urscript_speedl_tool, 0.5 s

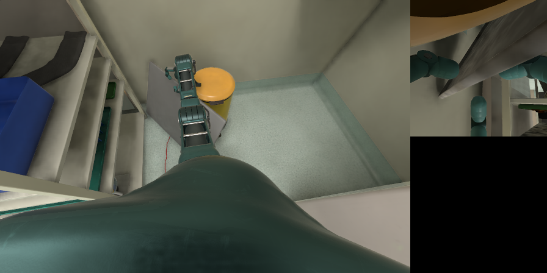R -170 608 643, -58 77 25, -67 -28 -69, 45, tips 0 -31 137, 26 15 136, -27 16 137. Base. Head 8 63. Camera 961, 0 89 46, 100 0 0

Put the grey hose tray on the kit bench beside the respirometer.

speedl(in_tool([0.012, 0.004, 0.023, 0.00, 0.00, 0.00]), a=5)
rq_move(177)
set_thumb([0.000, 0.000, 0.000])
set_index([0.000, 0.000, 0.000])
set_middle([0.000, 0.000, 0.000])
set_base([0.000, 0.000, 0.000])
set_head([0.00, 0.00])
